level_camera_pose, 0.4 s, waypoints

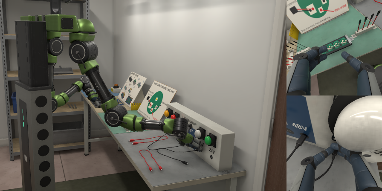R 319 630 1496, 72 62 30, 58 -30 -76, 0, tips 0 -10 144, 12 -1 143, -12 14 146. L -266 562 2079, 74 65 19, -5 32 -94, 35, tips 0 27 146, 12 -26 146, -12 -26 146. Base. Camera 692, 1 22 97, 100 -3 0
R580658624572562530558470424000t500500500i500500500m500500500 L434641770574565519495532406035t500500500i500500500m500500500 B500500500

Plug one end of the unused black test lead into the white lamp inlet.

R576656623572562530557470424020t500491502i500518503m500508500 L433640770574565519495532406035
